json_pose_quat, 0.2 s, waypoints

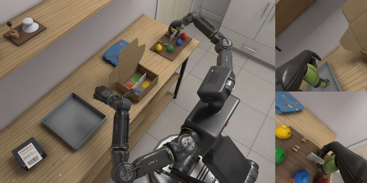R 565 -564 857, 1 0 -100, 100 3 1, 23, tips 15 28 124, 24 66 125, 6 66 125, -10 40 66, -22 39 60. L 528 253 999, 41 -4 -91, -90 11 -42, 49, tips 15 -3 124, 15 -90 125, 6 -43 74, -10 -40 66, -22 -39 60. Base. Camera -9 694 2015, 33 -47 -82, -80 -61 3
{"right": {"position": [0.565, -0.564, 0.857], "rotation": [0.003, 0.696, 0.718, 0.001], "gripper": 0.023, "thumb": [0.015, 0.028, 0.124], "index": [0.024, 0.066, 0.125], "middle": [0.006, 0.066, 0.125], "ring": [-0.010, 0.040, 0.066], "little": [-0.022, 0.039, 0.060]}, "left": {"position": [0.528, 0.253, 0.999], "rotation": [0.143, -0.648, 0.731, -0.157], "gripper": 0.049, "thumb": [0.015, -0.003, 0.124], "index": [0.015, -0.090, 0.125], "middle": [0.006, -0.043, 0.074], "ring": [-0.010, -0.040, 0.066], "little": [-0.022, -0.039, 0.060]}, "base": [0.000, 0.000, 0.000]}

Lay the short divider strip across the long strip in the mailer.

{"right": {"position": [0.565, -0.565, 0.857], "gripper": 0.019, "thumb": [0.015, 0.032, 0.124], "index": [0.024, 0.061, 0.125], "middle": [0.006, 0.061, 0.125]}, "left": {"rotation": [0.142, -0.649, 0.731, -0.158], "index": [0.015, -0.090, 0.126], "middle": [0.006, -0.044, 0.074], "little": [-0.021, -0.039, 0.059]}}
